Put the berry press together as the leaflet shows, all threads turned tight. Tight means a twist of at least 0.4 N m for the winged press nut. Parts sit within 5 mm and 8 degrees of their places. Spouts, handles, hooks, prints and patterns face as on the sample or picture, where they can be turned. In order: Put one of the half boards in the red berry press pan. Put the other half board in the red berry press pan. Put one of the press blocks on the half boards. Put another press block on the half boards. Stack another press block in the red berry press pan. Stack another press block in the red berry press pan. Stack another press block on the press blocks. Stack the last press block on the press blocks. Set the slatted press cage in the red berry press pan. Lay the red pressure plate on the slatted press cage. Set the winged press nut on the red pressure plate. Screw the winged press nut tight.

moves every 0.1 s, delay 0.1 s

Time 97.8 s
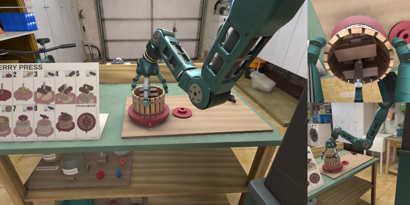C528 R497583428499600501581501442148t500415652i574543652m426543652e540552364

R507479499508500504500
R511479499511500506500
R513480500514501507500t500505501i497498501m502499501
R515480500516501508500t500510501i492496501m507496501
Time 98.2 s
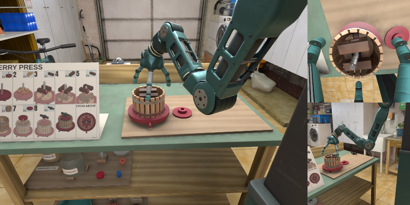C528 R501574429490598517580518443148t500416652i573542652m426543652e545554357

R516480500516501508500t500513500i490494500m510494500
R518481500516501507500t500510500i491495500m510494500
R521483501516502506500t500508500i491495499m509495499
R527488502513503503500t500505500i491495500m510494500
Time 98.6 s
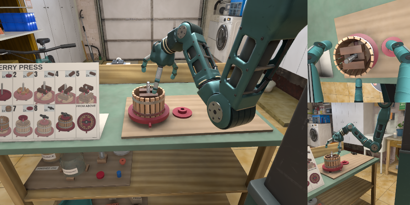C528 R509565430480589541575541448125t500429652i561535653m438536652e552558345

R532495502509503500500t500504500i490494500m510494500
R533506504501503498500t500505500i490494500m511494500
R532516505493503495500t500507500i490494500m511494500
R526522505487502493500t500508500i490494500m511494500
